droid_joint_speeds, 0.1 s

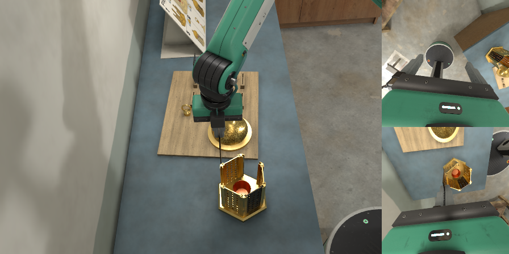R joints -13 122 -13 109 -65 58 -36, 450 -552 298, -1 0 -100, -74 68 0, 2. L joints 107 16 -94 102 -74 88 -95, 500 -27 400, 0 0 -100, 0 -100 0, 110. Torso joints 805. Base. Camera 788 -156 1026, -33 -50 -80, -75 65 -10

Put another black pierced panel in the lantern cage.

[-0.39, 0.03, 0.28, 0.01, -0.07, -0.15, 0.20, 1.00, 0.01, -0.01, 0.00, 0.01, 0.00, 0.00, 0.02, 0.00, 0.000, 0.000, 0.000, 0.00]
